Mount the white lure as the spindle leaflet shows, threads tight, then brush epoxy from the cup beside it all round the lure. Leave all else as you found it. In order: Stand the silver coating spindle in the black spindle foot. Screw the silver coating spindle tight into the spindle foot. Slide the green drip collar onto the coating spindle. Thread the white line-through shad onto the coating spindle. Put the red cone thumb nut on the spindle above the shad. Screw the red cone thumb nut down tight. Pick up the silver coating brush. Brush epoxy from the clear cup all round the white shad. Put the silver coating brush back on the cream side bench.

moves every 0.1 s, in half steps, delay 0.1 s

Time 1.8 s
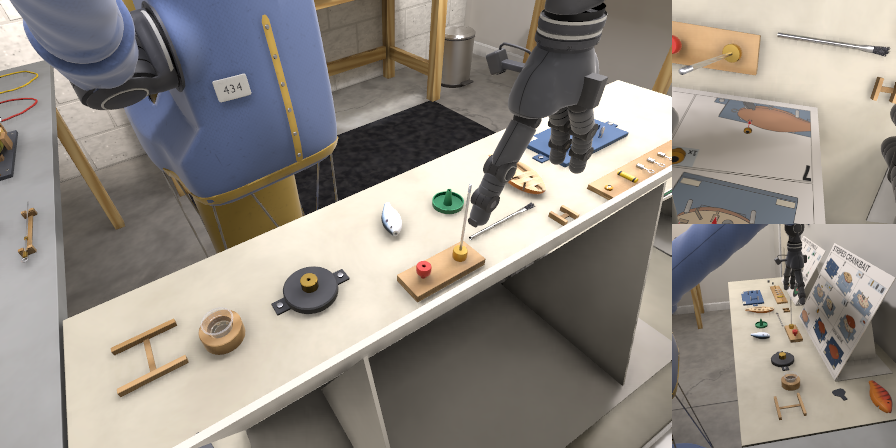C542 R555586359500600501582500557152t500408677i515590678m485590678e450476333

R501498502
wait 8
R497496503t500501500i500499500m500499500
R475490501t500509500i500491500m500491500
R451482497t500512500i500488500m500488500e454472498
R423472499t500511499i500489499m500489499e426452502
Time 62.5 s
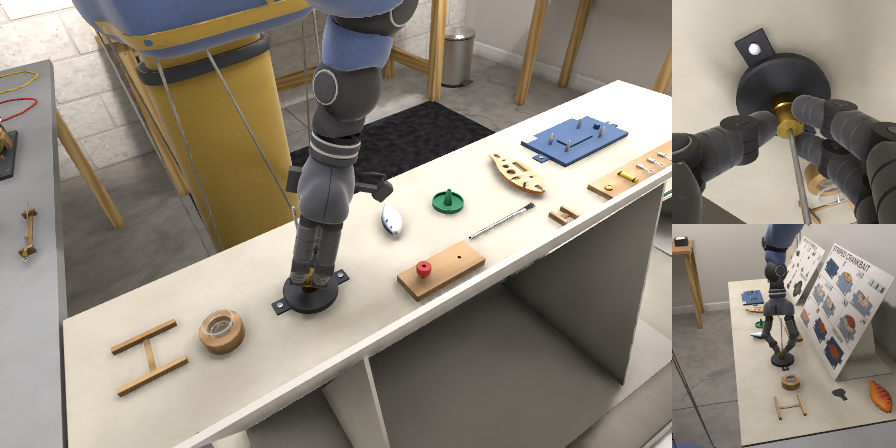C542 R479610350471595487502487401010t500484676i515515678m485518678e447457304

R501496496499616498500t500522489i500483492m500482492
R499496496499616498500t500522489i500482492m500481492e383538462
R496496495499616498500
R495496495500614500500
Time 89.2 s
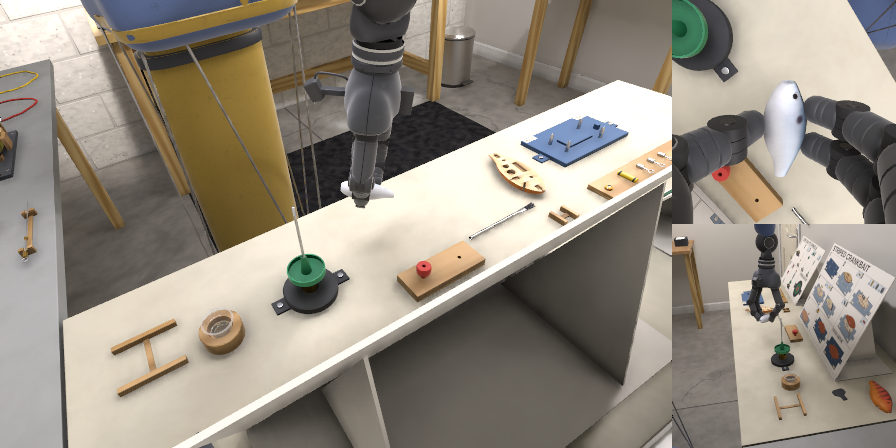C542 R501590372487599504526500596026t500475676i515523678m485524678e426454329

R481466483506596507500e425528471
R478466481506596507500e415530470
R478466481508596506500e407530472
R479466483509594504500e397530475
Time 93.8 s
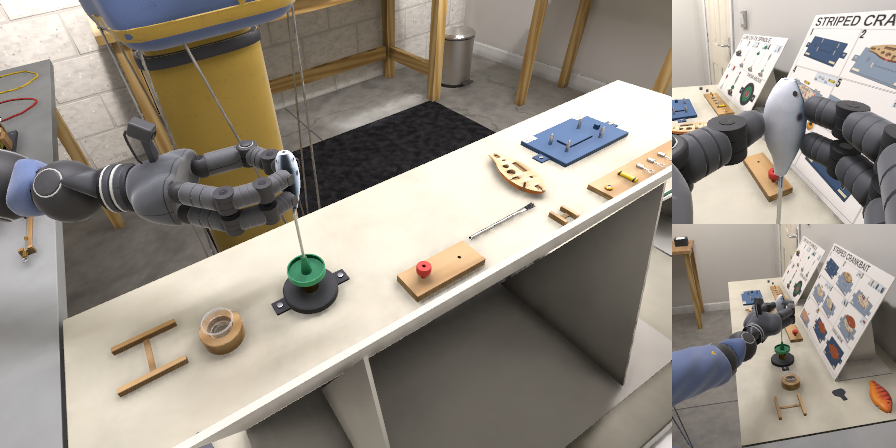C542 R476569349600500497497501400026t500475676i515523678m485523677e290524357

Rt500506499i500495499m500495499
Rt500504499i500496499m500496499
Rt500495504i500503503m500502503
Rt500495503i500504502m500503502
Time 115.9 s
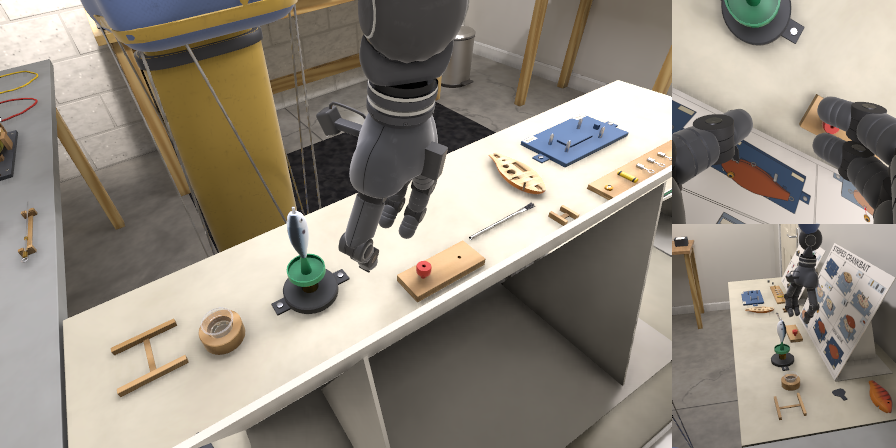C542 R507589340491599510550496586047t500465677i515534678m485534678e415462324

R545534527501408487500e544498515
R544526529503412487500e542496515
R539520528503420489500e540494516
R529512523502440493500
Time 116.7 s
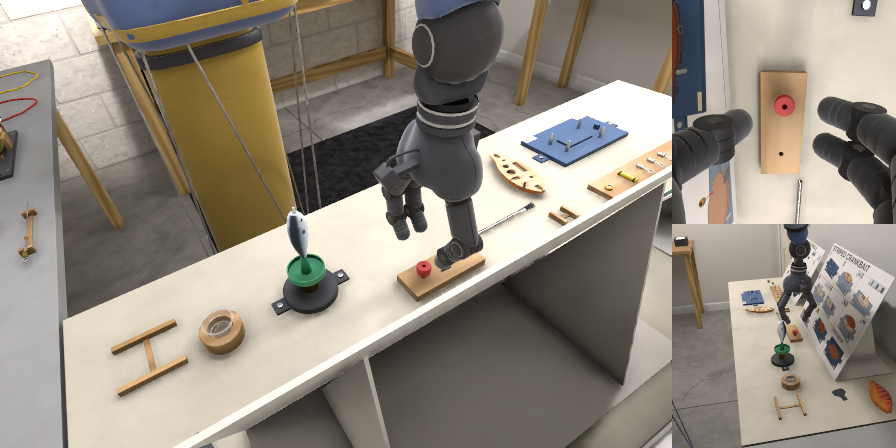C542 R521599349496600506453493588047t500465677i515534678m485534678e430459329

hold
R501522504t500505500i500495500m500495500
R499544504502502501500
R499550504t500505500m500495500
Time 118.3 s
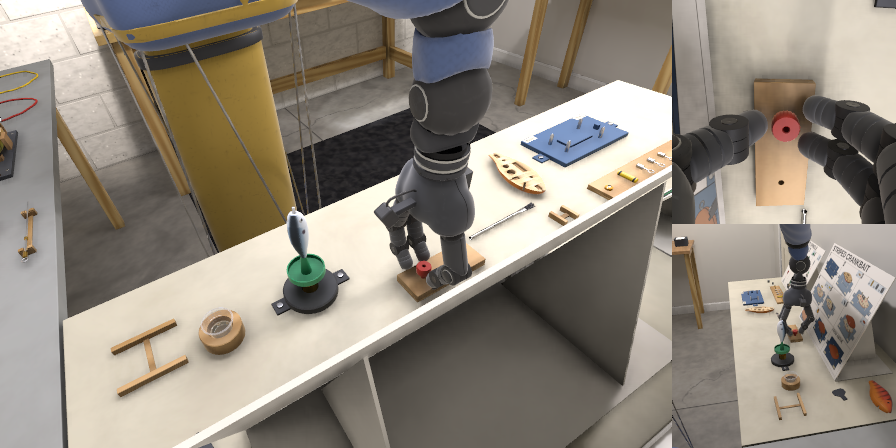C542 R521612349497600507453492588024t500476677i515523678m485522678e432469329

Rt500505500i500494500m500495500
Rt500505500i500494500m500495500
Rt500501499i500499499m500499499
Rt500504498i500497498m500496498
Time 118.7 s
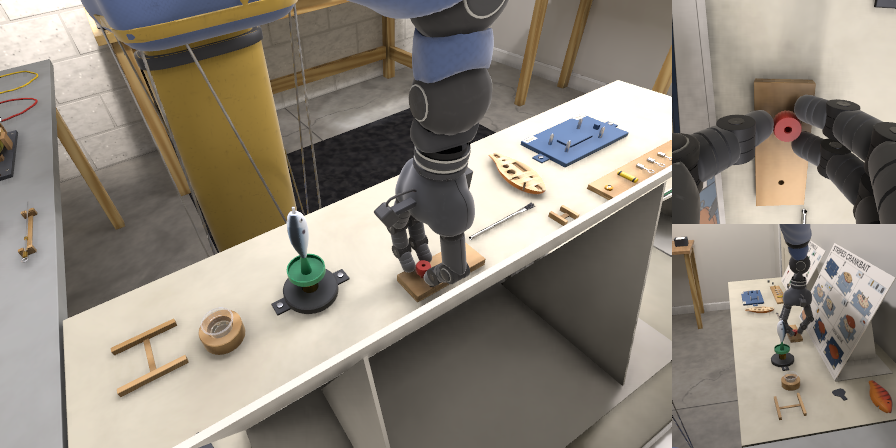C542 R521612349497600507453492588013t500481677i515516679m485517679e432469329

Rt500508496i500495497m500494497
R501496502t500510496i500494498m500492497
R501482502t500507497i500496499m500494498
R499464502500498500500i500497499e498476501
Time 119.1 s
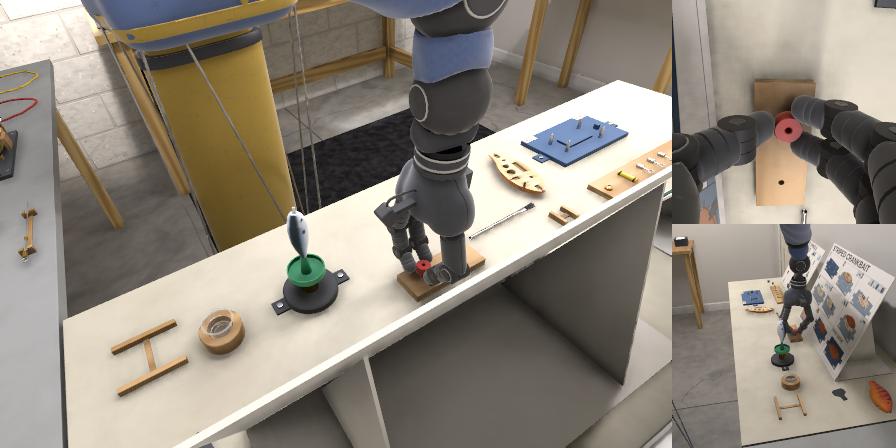C542 R521612349497600507453492588011t500482676i515515677m485516678e432469329

R495448504500484500500e497454503
R490438503500464500500e497444505
R480436504500438500500t500507498m500493498e496434507
R473434501500418500500e497422511
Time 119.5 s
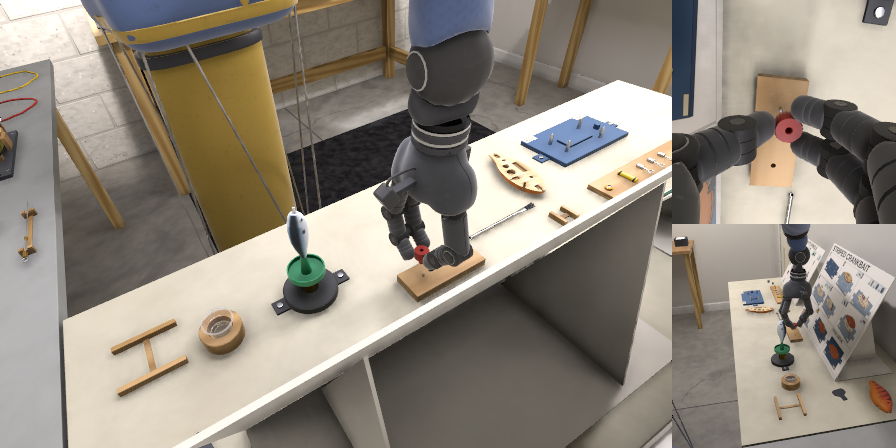C542 R520603349496600506442493581010t500482676i515514677m485516678e430460330

R465438502501408502500t500508497i500496499m500492497e496418516
R463438502501406502500t500509497i500495499m500491497e492416517
R459438501500402500500t500510496i500495498e486416518
R457440502500402500500i500494498m500490497e480418518
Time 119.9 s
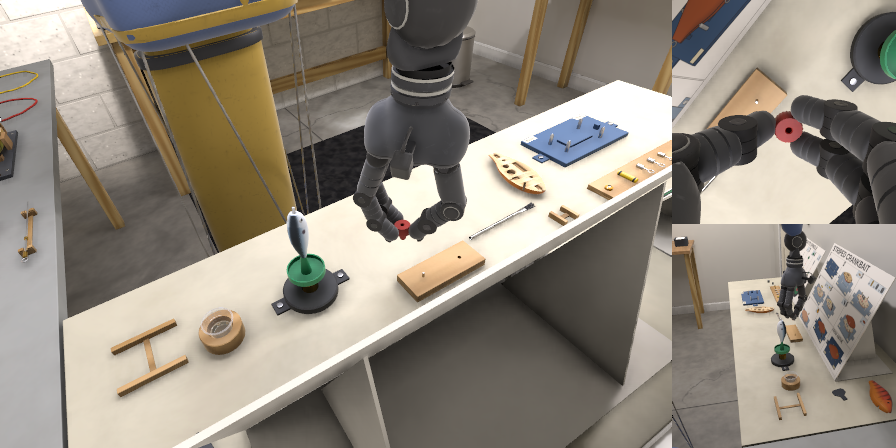C542 R512589349493600502405493530010t500483676i515514677m485516678e428442332

R451444501501404502500t500510496e474422518
R447450503501404502500e469426517
R442456502501404502500e461432515
R440462500501404502500e454436513
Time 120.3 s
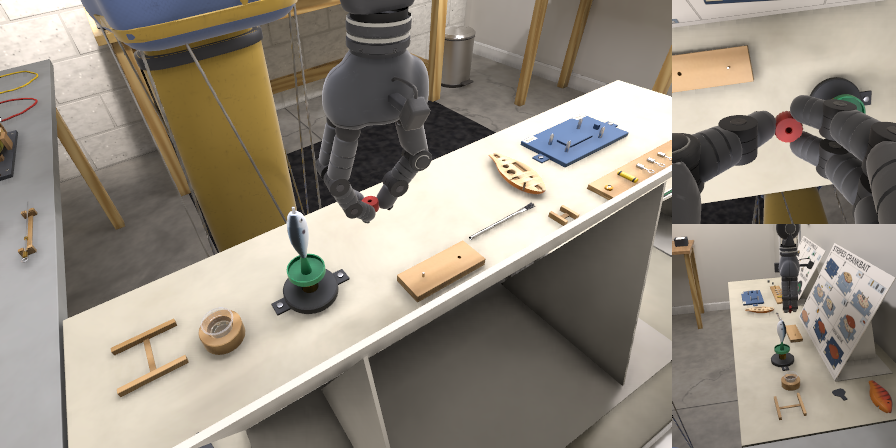C542 R502578349494600497409493459010t500483676i515514677m485516678e422424336

R435468499500404500500e449444512
R434476500500406500500e443458504
R432482501501408502500e414502474
R436488501501416502500e392552447
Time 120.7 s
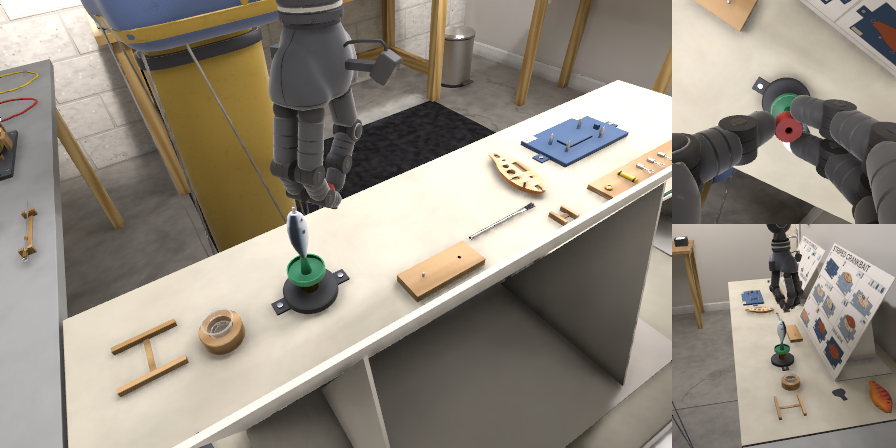C542 R488572348498600494457493410010t500483676i515514677m485516678e411411339

R450494500501434502500e403560450
R466496499501454502500e443534475
R487496504501476502500e477508494
hold
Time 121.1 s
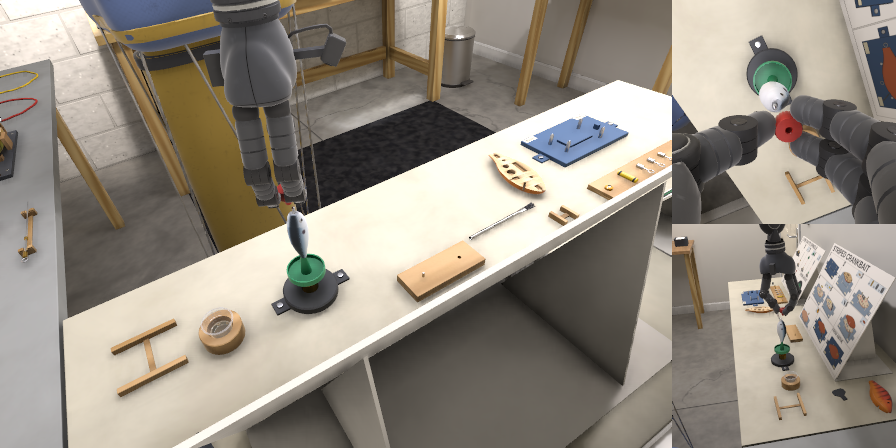C542 R477570347501600494506494400009t500483676i515514677m485516678e393419331

Rt500509497i500497499m500491496
Rt500507498i500498500m500492497
hold
hold
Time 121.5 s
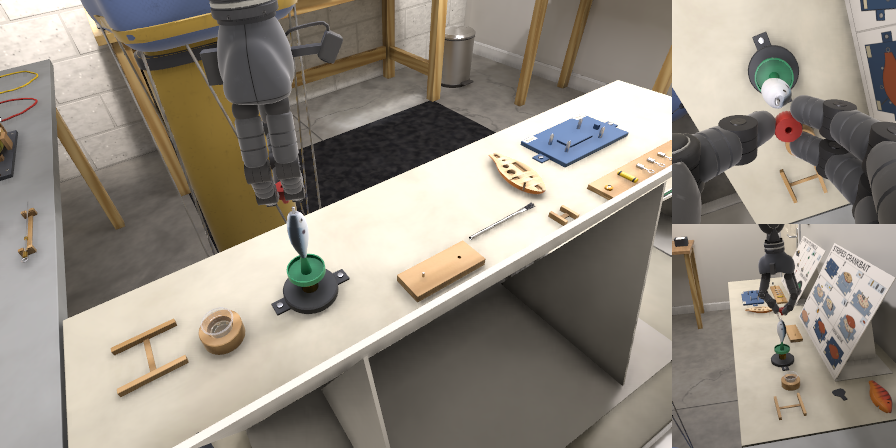C542 R477570348500600494510494401010t500483676i515514677m485516678e392418331

R499498502i500497499m500493497
R499498502
hold
hold
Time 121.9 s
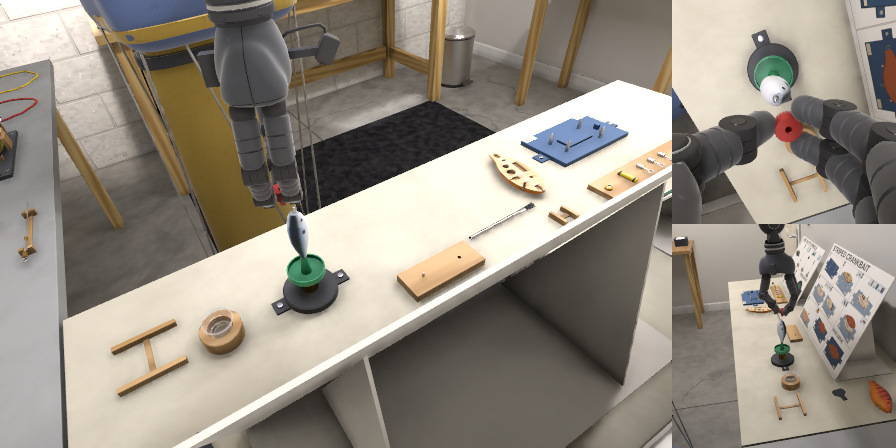C542 R476570348500600494509494401010t500483676i515514678m485516678e392418331

R507504509498500499500
R510508514495500495500
R511508516495498495500
R508506514495498495500
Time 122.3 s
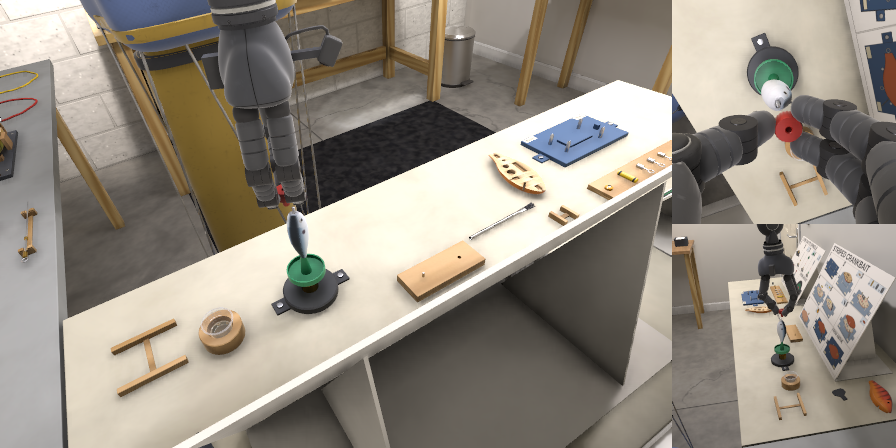C542 R477571349502600492509492401010t500483676i515514678m485516678e393419331

R505506511
R502506506
R501506502
R501506502
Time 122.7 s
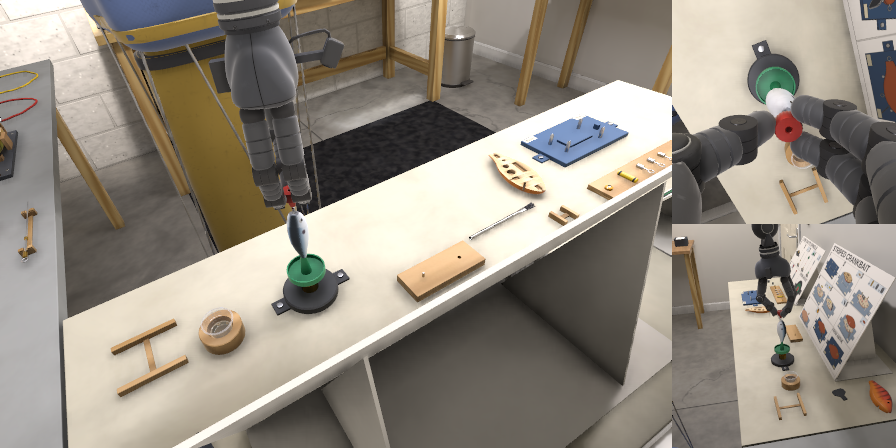C542 R478573350504599490510489401010t500483676i515514678m485516678e395420331

R501506504
R501504504
R501502504
hold
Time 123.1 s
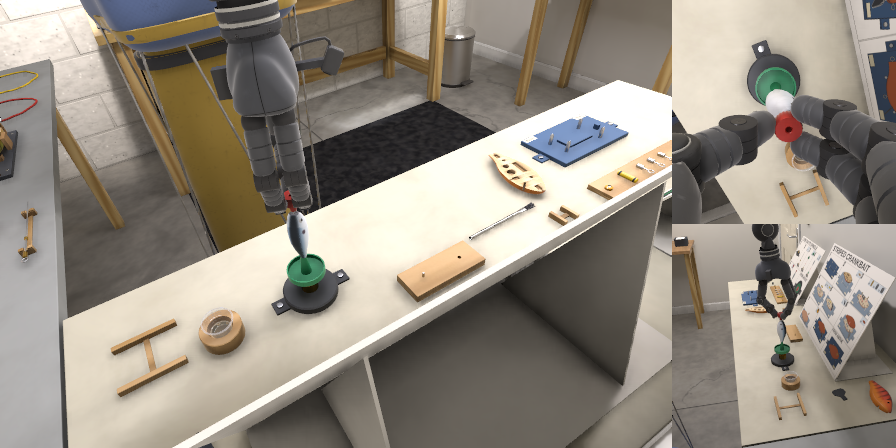C542 R478575350504599490510490401010t500483676i515514678m485516678e395421330

Rt500509496i500496498m500491497
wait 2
Rt500507497i500497499
R503496503
R504496505
Rt500508497
Rt500509497i500496499m500490497
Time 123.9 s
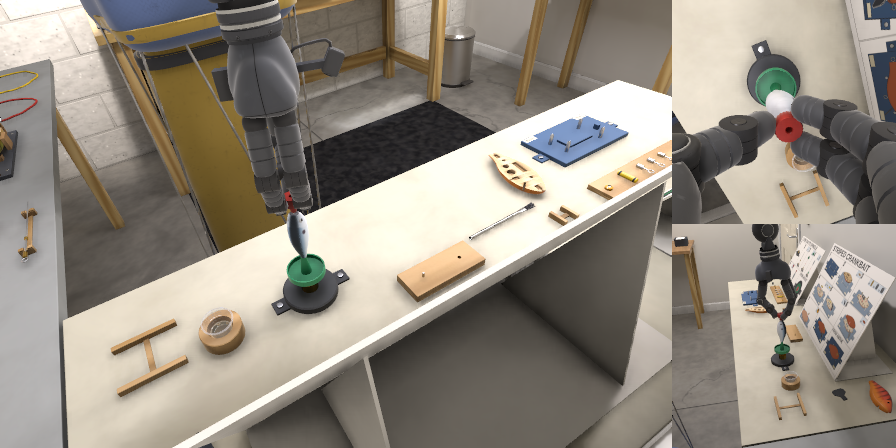C542 R478575350504599490510489401010t500483676i515515678m485516678e395422330

Rt500510496i500495498m500489496
Rt500511496i500494498m500488496
R503496503500502500500t500517493i500489496m500483494
R503496503500504500500t500523489i500484494m500479491
R503496503500508500500m500478491
R503496503500516500500
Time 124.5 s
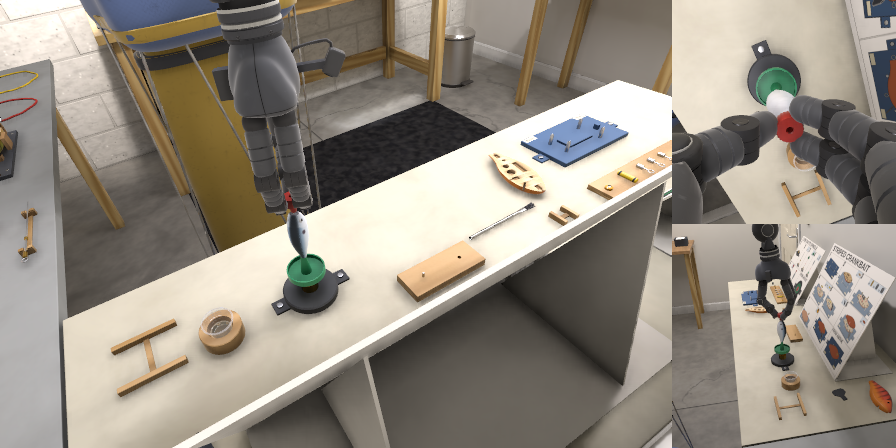C542 R478575350503599490508490401008t500484676i515513677m485516678e396422330

R503496503500532500500t500521490i500487495m500479491
R505496503499554498500i500486494m500482493e510510497
R505496503499576498500t500520491
R505496505500590500500t500519491m500483493
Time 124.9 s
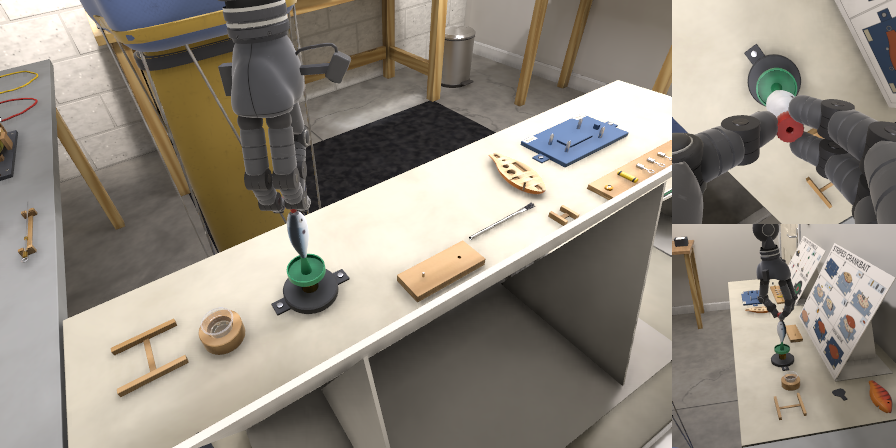C542 R479575350501599489478490403007t500484676i515513677m485516678e397423330

R505496503500598500500i500487494e515522494
R505496503500600500500t500518491
R505496503500600500500t500518492m500484494
R503496503500600500500e499528488
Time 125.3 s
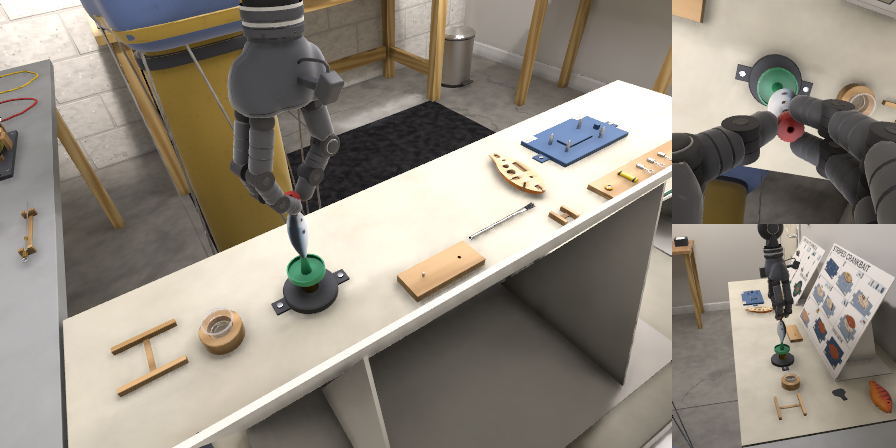C542 R479575350493599492420490442007t500485676i515513678m485516678e400427329

R503496503499602498500
R501496504499606498500
R501496504500608500500e479536485
R501496504500606500500
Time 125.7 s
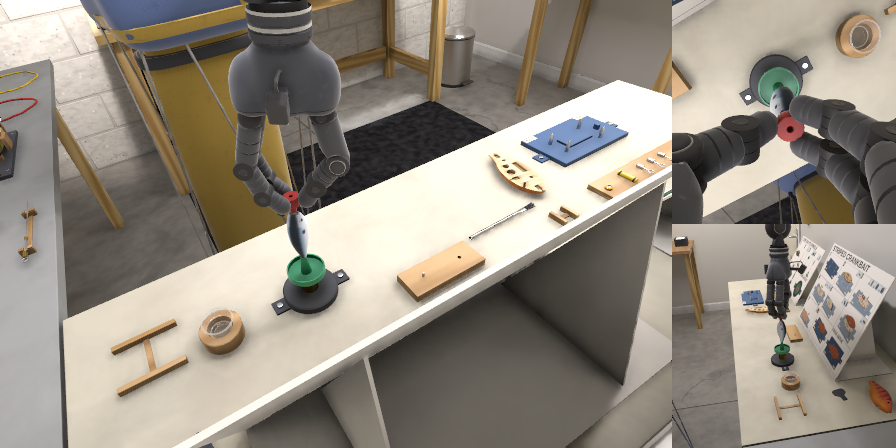C542 R480575349490600498401491514008t500484676i515513677m485516678e398433326

R501496504500606500500
R499496504500604500500t500517492i500488495e462538484
R500496506500604500500
R500496506500604500500e456538485
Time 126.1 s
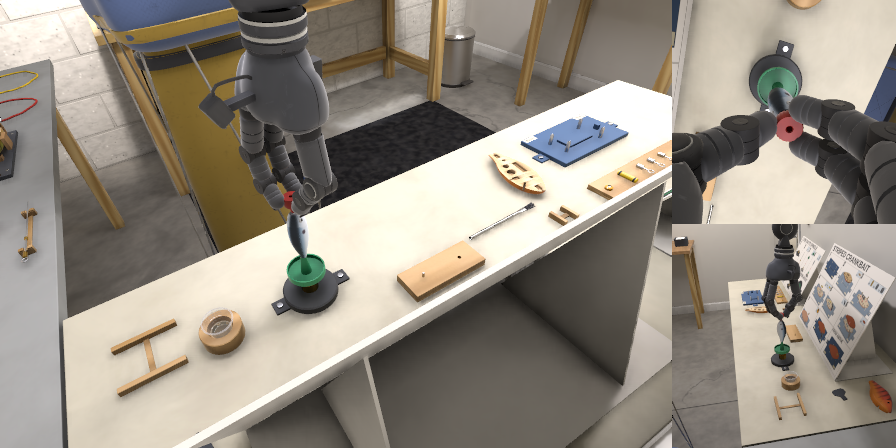C542 R479575348492599506440490579008t500484676i515513677m485515678e392440323

R500496506501602498500m500486495
R500498506501602498500e451538489
R500498506500600500500
R502496508500598500500
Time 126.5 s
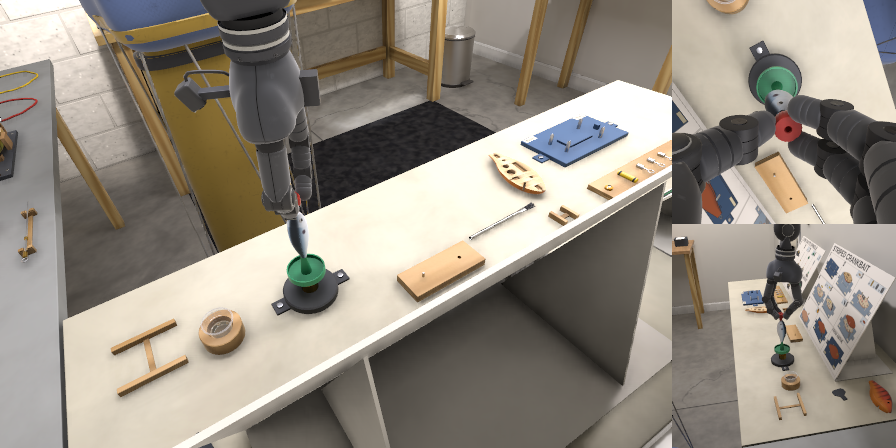C542 R478575348498600510510491599008t500483676i515512677m485515678e383448321

R502498508501596498500e457534494
R500498508501598498500e462528496
R500498508499596498500e468528497
R502498508499594498500i500491496m500487495e470528496
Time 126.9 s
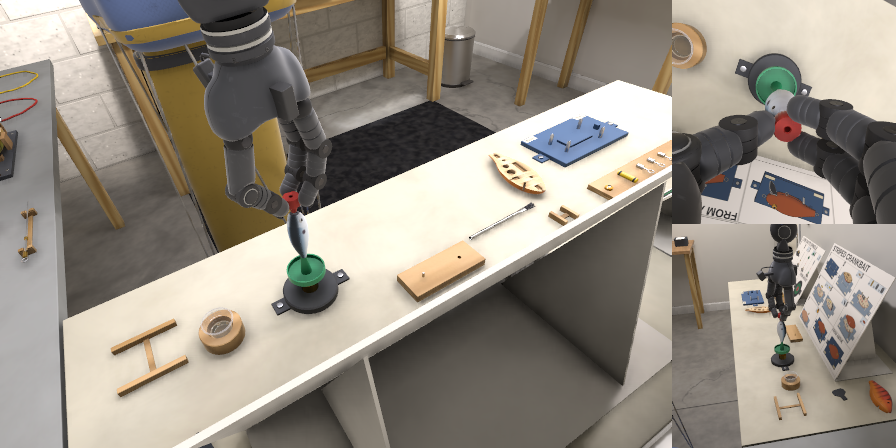C542 R478575349504600509566490574008t500483677i515511677m485514678e375453319

R502498508501592498500e474528497
R502498508501592498500e483522499
R502498508500590500500
R503498510500590500500
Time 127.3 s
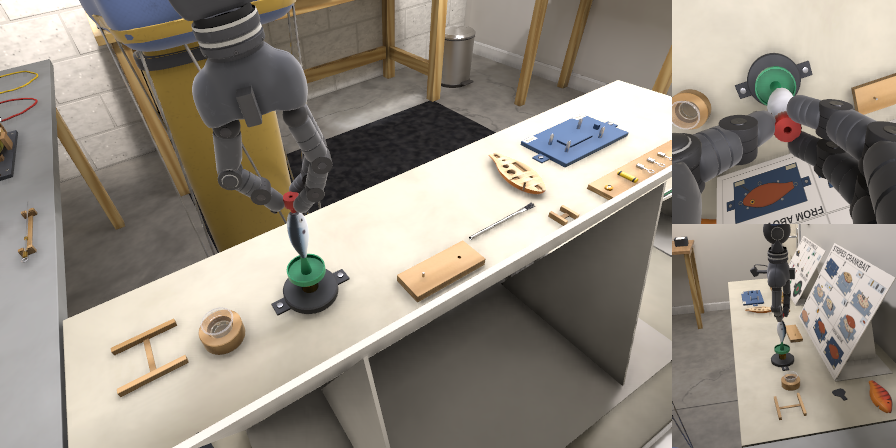C542 R478575349510599503599490506008t500483676i515511677m485514678e371458319

R505498509499590498500e497516497
R504498507499590498500e506510498
R504498507499582498500e517496501
R504496507500568500500e522468504
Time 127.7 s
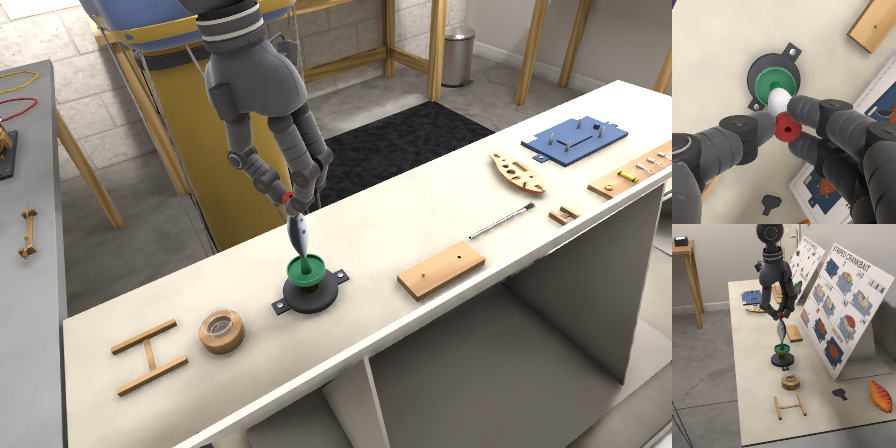C542 R478575350510599496582490444008t500483676i515511677m485515678e372460318

R504496507500542500500e513474503
R504496505500518500500m500485494e500490500
hold
hold
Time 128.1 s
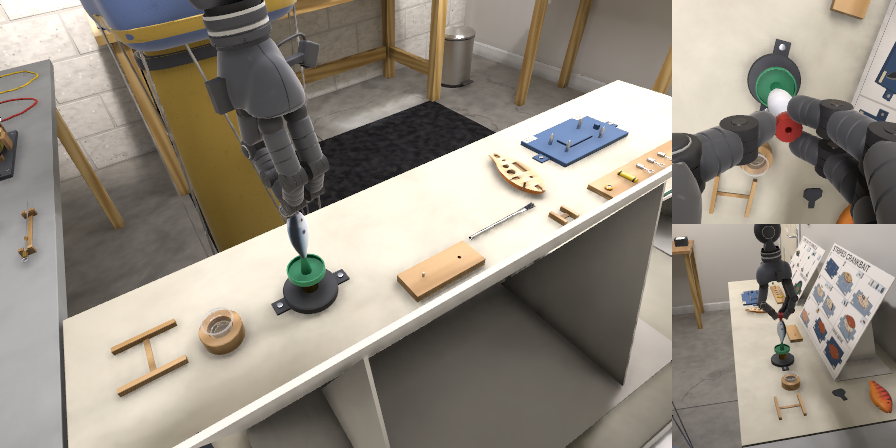C542 R478575350508599494565490424008t500483676i515512677m485515678e376455319

Rt500512495i500494497m500490496
R501496504500494500500t500503499i500498499m500498499
R501496504500486500500t500499500i500501500m500501500
R501498504500476500500t500498500i500502500m500502500
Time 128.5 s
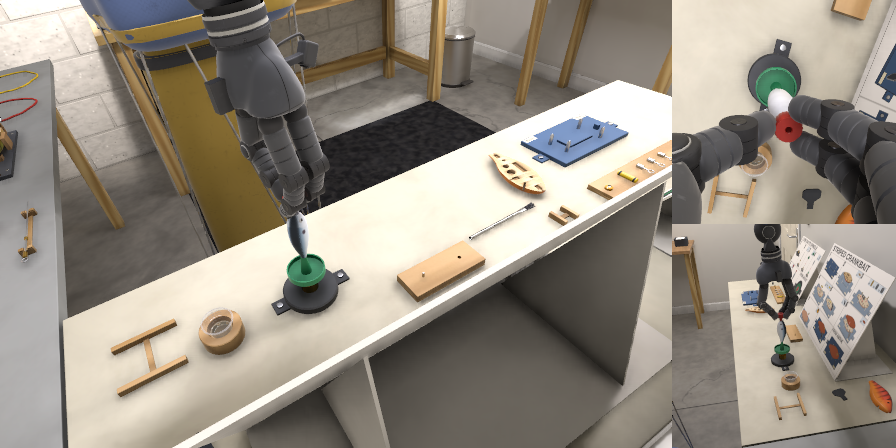C542 R478575350508599494567490426010t500482676i515513677m485516679e376455319

R501498502500454500500t500497500i500503500m500503500
R501498502500432500500t500495500i500507500m500506500e480494502
R500498500500418500500t500493499i500508500m500506499
R500496500498412501500t500496500
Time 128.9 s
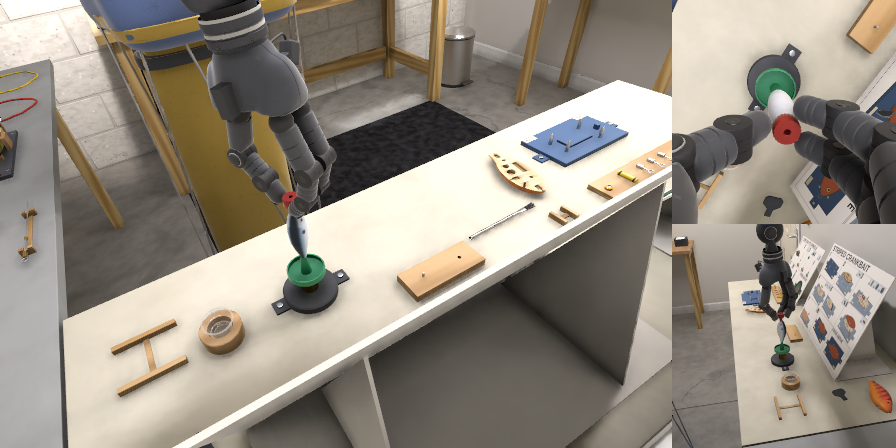C542 R478575350510599498589490456019t500478677i515518677m485521679e374455319

R500496500501410502500t500499500i500504501m500502500e494492502
R501498498501408502500
R504498499500408500500e505486503
R502498501498406501500m500499500
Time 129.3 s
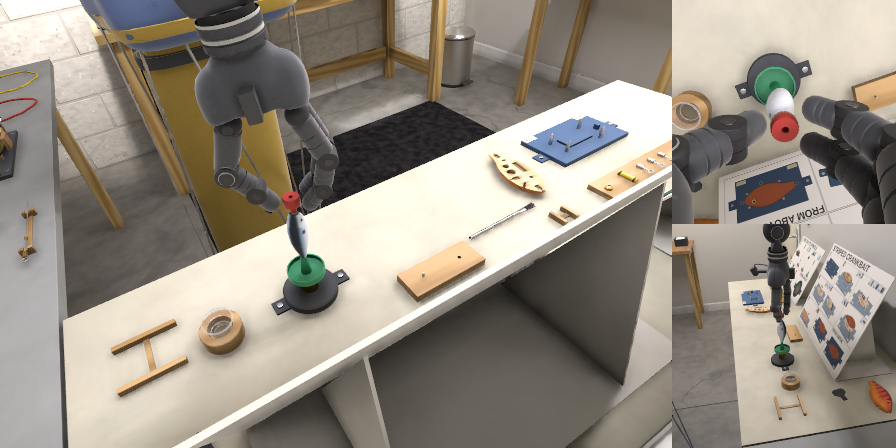C542 R478575349509600504597491522025t500475676i515523678m485524678e373452320

R502496499498406501500
R502498501498406501500e522482504
R502498501499404502500
R504496501498404501500e533474507
